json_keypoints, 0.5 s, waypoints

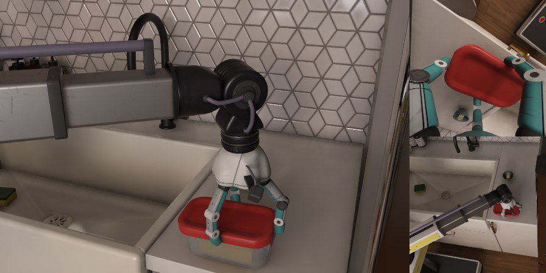R 604 442 74, 4 9 -100, -100 -1 -4, 107, tips 0 -61 147, 54 30 147, -54 30 147. Camera 773 -162 495, -34 86 -39, 93 37 0
{"arm": {"points": [599.8, 431.3, 193.5, 668.0, 443.1, 76.7, 541.0, 441.4, 71.5], "thumb": [0.0, -61.5, 147.1], "index": [53.8, 29.9, 146.9], "middle": [-54.0, 29.8, 146.7]}}

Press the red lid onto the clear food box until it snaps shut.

{"arm": {"points": [604.7, 436.8, 193.4, 665.7, 448.2, 76.3, 553.4, 446.8, 71.6], "thumb": [0.0, -49.6, 147.6], "index": [30.7, 21.8, 146.9], "middle": [-30.9, 21.6, 146.1]}}
